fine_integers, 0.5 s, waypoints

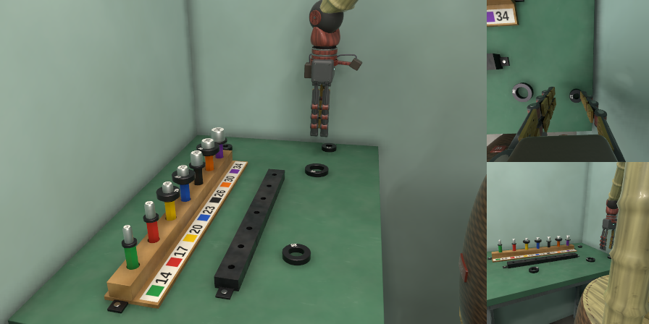R 516 -351 879, 1 1 -100, 0 -100 -1, 56. Camera 419 789 1268, 24 -88 -40, -97 -25 -3
51580,-35069,87894,-31350,75,-153,5551

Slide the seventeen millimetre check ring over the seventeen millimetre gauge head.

49131,-37663,85530,-31442,-26,26,5552
